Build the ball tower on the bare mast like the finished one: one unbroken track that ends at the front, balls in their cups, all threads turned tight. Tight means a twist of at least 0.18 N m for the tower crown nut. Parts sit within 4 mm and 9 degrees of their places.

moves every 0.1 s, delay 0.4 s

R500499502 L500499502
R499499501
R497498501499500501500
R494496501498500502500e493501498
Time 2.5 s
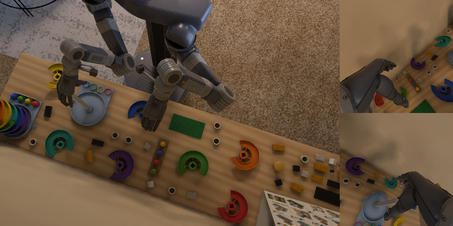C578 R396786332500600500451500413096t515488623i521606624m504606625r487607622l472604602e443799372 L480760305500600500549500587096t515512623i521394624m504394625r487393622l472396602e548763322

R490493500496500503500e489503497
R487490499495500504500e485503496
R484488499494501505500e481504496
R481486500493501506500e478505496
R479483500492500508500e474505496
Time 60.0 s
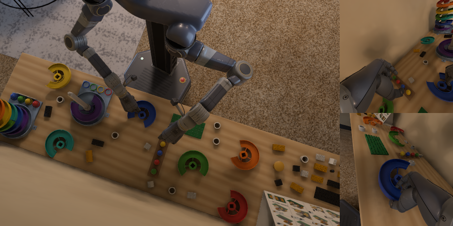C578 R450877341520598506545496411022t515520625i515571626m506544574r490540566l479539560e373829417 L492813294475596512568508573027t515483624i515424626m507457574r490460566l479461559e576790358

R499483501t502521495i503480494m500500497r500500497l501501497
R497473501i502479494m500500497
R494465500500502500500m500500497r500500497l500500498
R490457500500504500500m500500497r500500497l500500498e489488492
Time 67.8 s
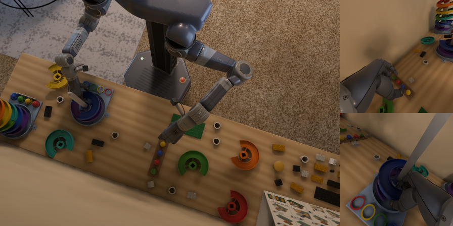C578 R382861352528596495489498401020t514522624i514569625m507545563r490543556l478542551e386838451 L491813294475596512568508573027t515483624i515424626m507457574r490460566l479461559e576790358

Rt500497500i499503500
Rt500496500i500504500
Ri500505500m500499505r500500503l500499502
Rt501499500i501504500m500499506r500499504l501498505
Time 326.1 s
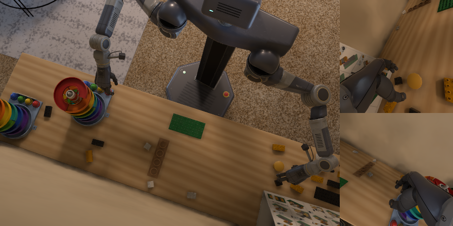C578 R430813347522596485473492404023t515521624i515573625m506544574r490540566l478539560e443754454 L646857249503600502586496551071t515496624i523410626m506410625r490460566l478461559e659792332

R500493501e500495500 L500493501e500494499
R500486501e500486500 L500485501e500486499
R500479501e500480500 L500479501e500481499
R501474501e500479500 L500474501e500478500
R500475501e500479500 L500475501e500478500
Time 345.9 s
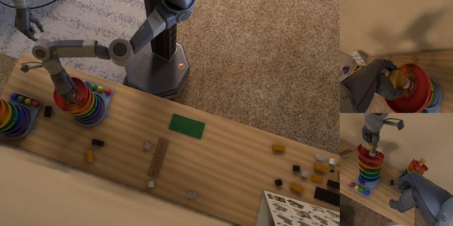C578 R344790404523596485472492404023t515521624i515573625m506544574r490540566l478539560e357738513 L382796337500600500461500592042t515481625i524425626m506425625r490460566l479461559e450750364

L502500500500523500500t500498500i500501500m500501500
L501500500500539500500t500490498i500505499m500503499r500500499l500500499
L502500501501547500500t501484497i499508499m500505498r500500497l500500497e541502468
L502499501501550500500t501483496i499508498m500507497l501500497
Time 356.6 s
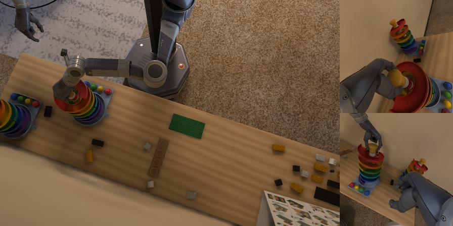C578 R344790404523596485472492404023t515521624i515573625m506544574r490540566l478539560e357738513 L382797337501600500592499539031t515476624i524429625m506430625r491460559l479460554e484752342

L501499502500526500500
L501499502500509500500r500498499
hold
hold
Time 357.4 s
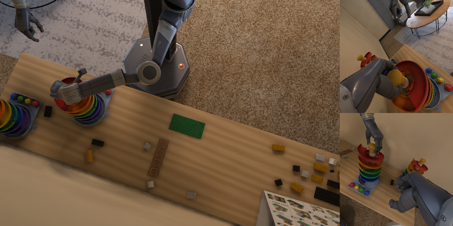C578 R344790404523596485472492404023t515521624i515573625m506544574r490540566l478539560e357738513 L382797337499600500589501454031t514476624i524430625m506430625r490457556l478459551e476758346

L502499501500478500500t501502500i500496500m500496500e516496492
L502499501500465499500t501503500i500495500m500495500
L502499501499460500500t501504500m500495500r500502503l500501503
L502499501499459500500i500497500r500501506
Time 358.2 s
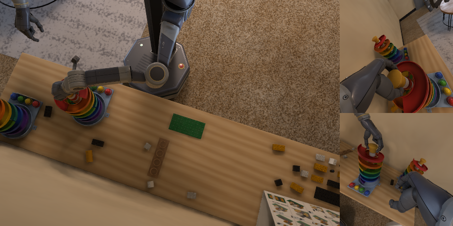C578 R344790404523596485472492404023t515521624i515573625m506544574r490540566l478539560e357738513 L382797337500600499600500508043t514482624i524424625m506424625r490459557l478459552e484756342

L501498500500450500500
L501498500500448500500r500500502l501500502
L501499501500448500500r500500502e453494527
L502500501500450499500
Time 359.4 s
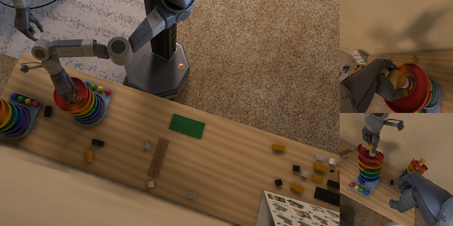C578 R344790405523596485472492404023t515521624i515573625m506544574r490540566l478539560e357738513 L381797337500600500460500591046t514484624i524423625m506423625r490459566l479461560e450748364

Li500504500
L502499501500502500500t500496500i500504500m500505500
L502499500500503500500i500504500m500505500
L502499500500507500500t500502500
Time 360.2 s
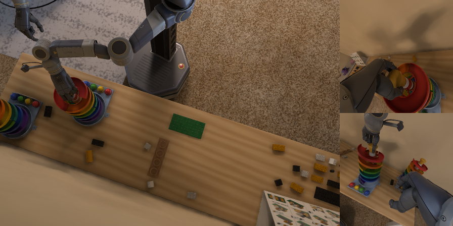C578 R344790405523596485472492404023t515521624i515573625m506544574r490540566l478539560e357738513 L381797337500600500464500593035t515479624i524429625m506430625r490459566l479461560e450748364

L502500500501552500500t501480495i499509498r500500497e544504474
L501500500501552500500i499511498m500511497r500500497l501499498
L501500500501549500500m500511496l501500498e535508486
L501500500501545500500r500500497l500500498e526506491
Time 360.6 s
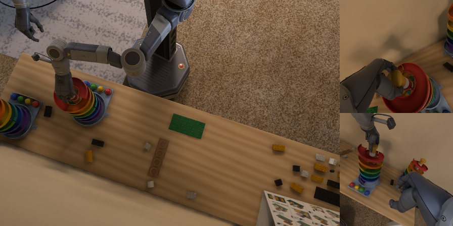C578 R345790404523596485472492404023t515521624i515573625m506544574r490540566l478539560e357737513 L381797337500600500521500598032t516477624i524429625m506430625r490459564l478461558e463747352

L501499501501542500500r500500497l500500498
L501499501501541500500
L501500501501541500500r499499497l500499498e497517503
L502499501500541500500
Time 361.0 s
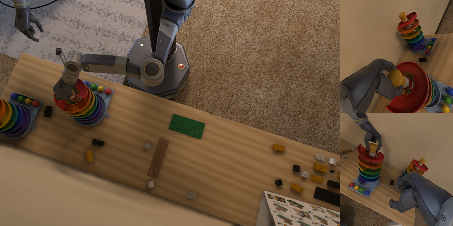C578 R344790404523596485472492404023t515521624i515573625m506544574r490540566l478539560e357738513 L382797337500600500583500556031t516476623i524429625m506430625r491460561l479460555e481749343

L502500501500543500500
L502499502500539500500r500499499l500499498
L502499502500522500500
hold
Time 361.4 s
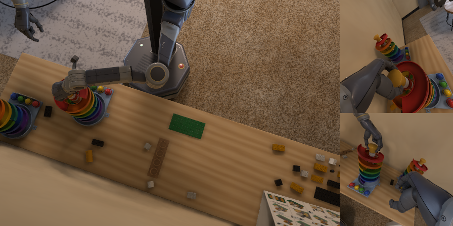C578 R344790404523596485472492404023t515521624i515573625m506544574r490540566l478539560e357738513 L381797337500600500600500504031t516477623i524430625m506430625r490459558l479460553e485755342

L502499502499501499500r500499499
hold
hold
Lt501488498i499507499m500507498
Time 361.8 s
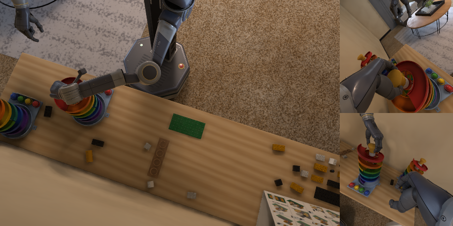C578 R344790404523596485472492404023t515521624i515573625m506544574r490540566l478539560e357737513 L381797337499600501589501455031t515477623i524430625m506431625r490458557l478458551e476758346

L502499501499499499500t500497500i500502500m500502500
L502499501499497499500t500501500i500499500m500499500
L502499501499492500500t500502500i500498500m500498500
L502500501499478500500t501503500i500496500m500497500e517497492
L502500501500464500500t501504500i500494500m500494500r500501501l500500501
L502499500500459500500t501504500r500501504l501503503
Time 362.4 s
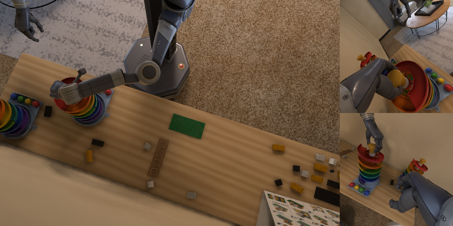C578 R344790404523596485472492404023t515521624i515573625m506544574r490540566l478539560e357737513 L381797337500600501589501454032t515477623i524430625m506430625r490457556l478458551e476758346

L502498500500459500500l501502505
L501499501500458500500m501498500r500501507l500501503
L500499501500457500500t500500501l500500502
L501499501500456501500r500501505l500500503
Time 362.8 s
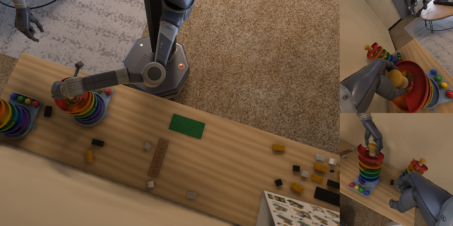C578 R344790404523596485472492404023t515521624i515573625m506544574r490540566l478539560e357738513 L381797337500600500599500485040t515481624i524425625m506426625r490458556l478458551e483757343

L501499500500453501500r500500502l500500503
L501499500500449500500r500500502l500500503e463490516
L501499500500447500500
L501499501500446500500e451497529
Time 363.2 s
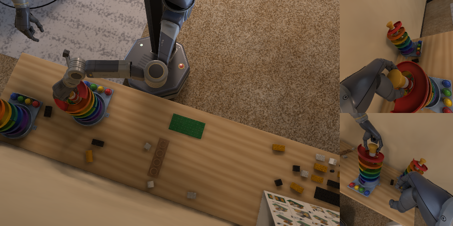C578 R344790404523596485472492404023t515521624i515573625m506544574r490540566l478539560e357738513 L381797337501600500588499547047t515484624i524422625m506422625r490459563l478460555e483750342

L502499501500449500500l501500501
L502499501500454499500
L502500501500459499500
L503500502500474500500
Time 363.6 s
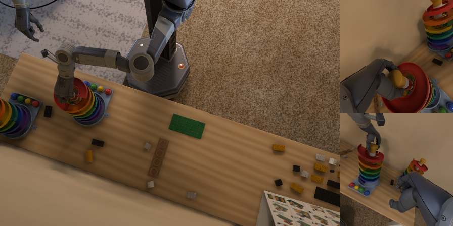C578 R344790404523596485472492404023t515521624i515573625m506544574r490540566l478539560e357738513 L381797337500600500542500591046t515484625i524422625m507422625r490460566l478461558e469746349

hold
hold
hold
Lt500496500i500504500m500503500
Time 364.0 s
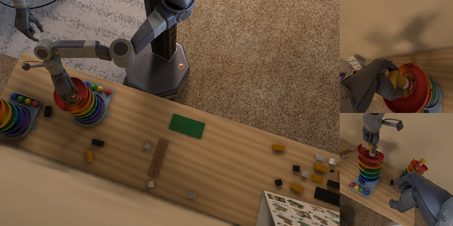C578 R344790404523596485472492404023t515521624i515573625m506544574r490540566l478539560e357737513 L381797337500600500462500593046t515484625i524422625m507422625r490460566l479461559e450747364

L501500501500501500500t500495500i500505500m500505500
Lt500495500i500505500
L502499501500502500500t500500499i500505500m500505500
L502499500500503500500t500501500i500505500m500505500
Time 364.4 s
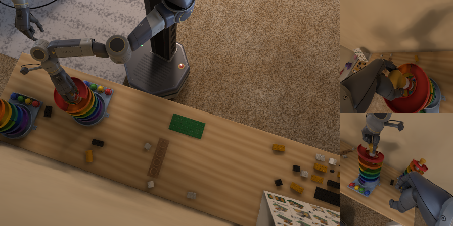C578 R345790404523596485472492404023t515521624i515573625m506544574r490540566l478539560e357737513 L382797337500600500455500589046t515484625i524422625m507422625r490460566l479461559e448747366

Re499501499 L502499500500507500500i500501500m500505500e505496495
L502499500500521500500m500502500
L501499501500537500500t501491499i499504499m500502499r500500499
L501500501501546501500t501483497i499508498m500505498r500500497l500500497e540497466
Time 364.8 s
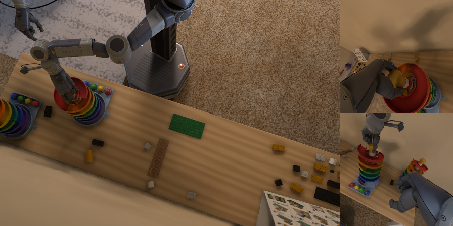C578 R344790405523596485472492404023t515521624i515573625m506544574r490540566l478539560e357737513 L381797337500600500457500590037t515480625i524428625m507427625r490460566l479461559e448747366

L502500500501550501500t501487497i499507498
L502500500500552500500t501488498i499507499m500506498r500500497
L501500500500553500500t500487497i499509498m500507497r500500497l501500498e542508478
L501499501501551500500t500485497i499510498m500508497l501499498
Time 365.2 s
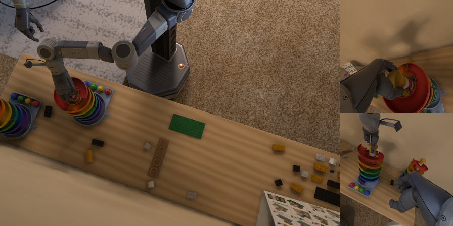C578 R344790404523596485472492404023t515521624i515573625m506544574r490540566l478539560e357737513 L381797337501600499488501599036t515481625i524429625m506430625r490460566l479461559e457746357

Re499501499 L502499501501546500500t500482496i499511498m499509497r500500497l501499498e528507490
L502499501501543500500t501482496r500500497l500500498
L501499501501542500500l500500498
L501499501501541500500i498512497m500510497r500499497l500500498e499518502
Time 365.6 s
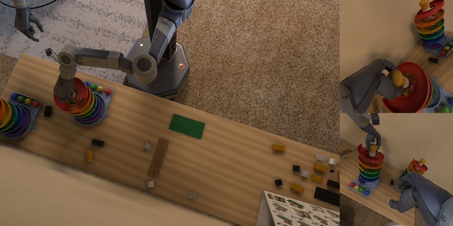C578 R344790404523596485472492404023t515521624i515573625m506544574r490540566l478539560e357737513 L381797337501600499562500579032t516478624i524430625m506430625r490460562l479461556e476747345

L502499501501541500500
L501499501500543500500
L502499501500541500500r499499499l500499499
L502499502500525500500
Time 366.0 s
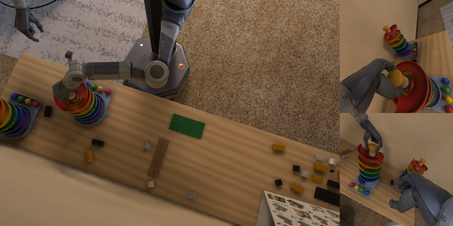C578 R344790404523596485472492404023t515521624i515573625m506544574r490540566l478539560e357738513 L381797337500600499597500522031t515477624i524430625m506431625r491460559l479460553e485752342

hold
Lt501482496m500509497r500499499l500499499
hold
Lt501487497i499508498m500507498
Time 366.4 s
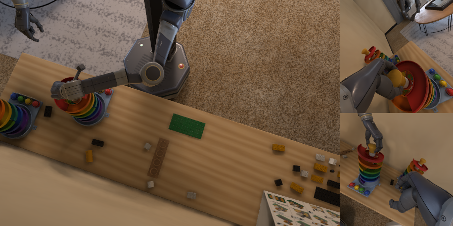C578 R344790404523596485472492404023t515521624i515573625m506544574r490540566l478539560e357737513 L381797337499600500592501461031t515477624i524430625m506431625r490459557l479460552e478758345

Lt501495499i500503499m500502499
L502499501t500501500i500499500m500499500r500501501l500501501
L502499501499497499500t500502500i500498500m500498500
L502499501499492499500t500503500i500497500m500497500e505497497
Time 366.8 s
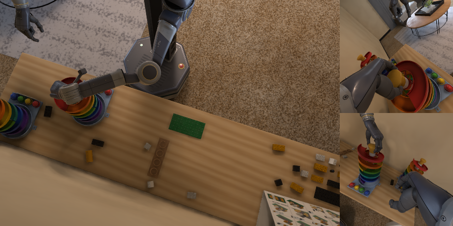C578 R344790404523596485472492404023t515521624i515573625m506544574r490540566l478539560e357737513 L381798337499600501589501455032t514477624i524430625m505431625r490458556l478458551e476758346

L502499501500479500500t501504500i500496500m500496500
L502499500500465500500t501505500i500494500m500494500r500501502l500500502
L502499500499460500500m501495500r500501506l500501503e519486492
L502499500500460500500t500501500
Re498501498 L501499501500459500500l501502504e500487499
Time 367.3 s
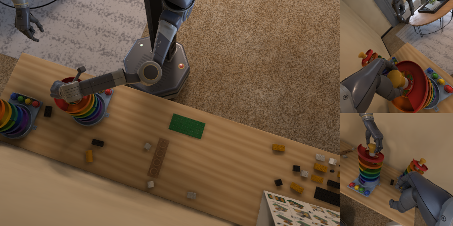C578 R344790405523596485472492404023t515521624i515573625m506544574r490540566l478539560e357737513 L381798337500600500593500464038t514481624i524428625m505428625r490459557l478459552e477757345

L500499501500458500500r500500502
L501500501500458501500r500500502l501501503
L501500500500456501500r500500502e475485509
L501499501500454500500r500500502l500500502
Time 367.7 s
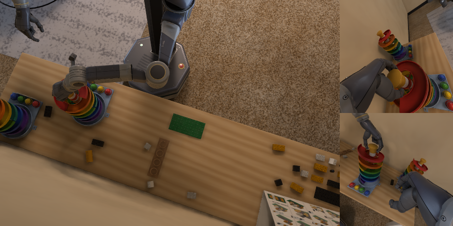C578 R345790404523596485472492404023t515521624i515573625m506544574r490540566l478539560e357738513 L382798337501600500599499515047t515484624i524422625m506423625r490460562l478460554e485752342

L501498500500453500500
L501498501500454500500
L502499501500454500500e457497527
L502500501500455500500
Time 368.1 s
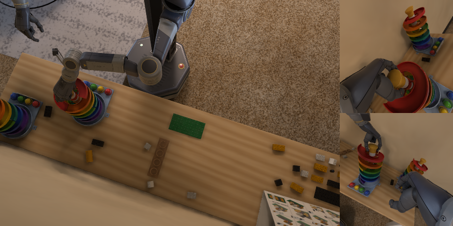C578 R344790404523596485472492404023t515521624i515573625m506544574r490540566l478539560e357739513 L381798337500600500570500571046t515484624i524422625m506422625r490460564l479461558e479746344

L502499501500457500500
L502500502500462500500
L502500502500477500500
hold
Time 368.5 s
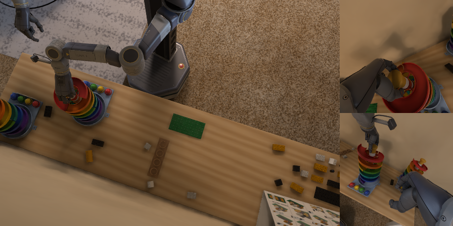C578 R344790404523596485472492404023t515521624i515573625m506544574r490540566l478539560e357738513 L381797337500600500507500600046t515484624i524422625m506422625r490460566l478461559e462745353

hold
hold
hold
hold
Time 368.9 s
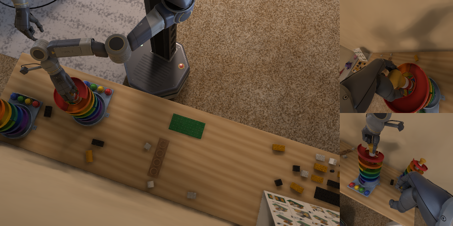C578 R344790405523596485472492404023t515521624i515573625m506544574r490540566l478539560e357738513 L381797337500600500454500589046t515484624i524422625m506422625r490460566l478461559e448746366

Lt500496500i500505500m500504500
hold
L502499500500501500500m500504500
L502499500500502500500t500497500i500504500m500504500
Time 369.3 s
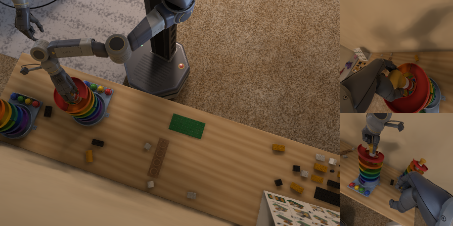C578 R345790404523596485472492404023t515521624i515573625m506544574r490540566l478539560e357738513 L381797337500600500455500589046t515484624i524422625m506422625r490460566l478461559e448746366

L502499500500503500500i500504500m500504500
L502499500500507500500t500501500i500504500m500504500
L502500500500520500500t500502500i500499500m500504500e518495481
L502500500500534501500m500504500
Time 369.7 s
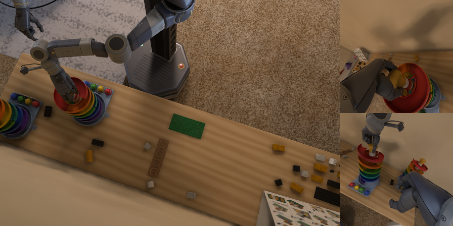C578 R344790405523596485472492404023t515521624i515573625m506544574r490540566l478539560e357738513 L381797337500600500455500589039t515480624i524427625m506426625r490460566l478461559e448746366

L502500501500542501500t500493500i499503500m500502500
L501499501501545500500t501486498i499507499m500505498r500500497l501499498
L501499501501546500500t501489499i499506499m500503498e540500475
L501500501500546500500i499506499m500505498r500500497l501499497
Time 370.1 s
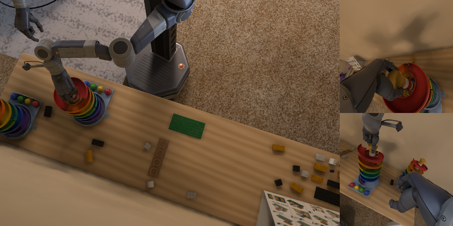C578 R344790405523596485472492404023t515521624i515573625m506544574r490540566l478539560e357738513 L381797337500600500477500597037t515482624i524429625m506430625r490460566l478461559e452745362

L501500501500545500500t500489498i499507498m500506498r500500497e536507483
L501500501501545500500t500488498i499508498m500507498r500500497l500500498
L501500502501545500500r500500497l500500498
L502499502501543500500r500500497l500500498e517514495
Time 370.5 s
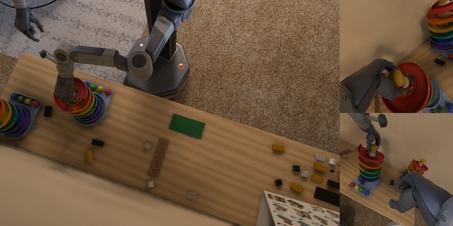C578 R344790404523596485472492404023t515521624i515573625m506544574r490540566l478539560e357738513 L382798337500600500544500590033t515478624i524430625m506431625r490460563l479460557e470745348

L502499502500541500500t502486497i499509498m500508497l500499498
L502499502500541500500t502484497i499510498m500509497r500499497l500499498
L502499502500541500500t502482496i499511498m500510497l500499498
L502499502500543500500
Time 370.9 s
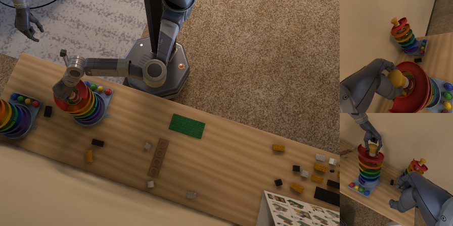C578 R344790404523596485472492404023t515521624i515573625m506544574r490540566l478539560e357738513 L381798337500600500591499542032t514478624i524430625m506431625r490460560l479460555e483750342

L502499502500539500500r499499499l500499499e471500511
L502499502500522500500t502483496l500499499
hold
Li498511497r500498499
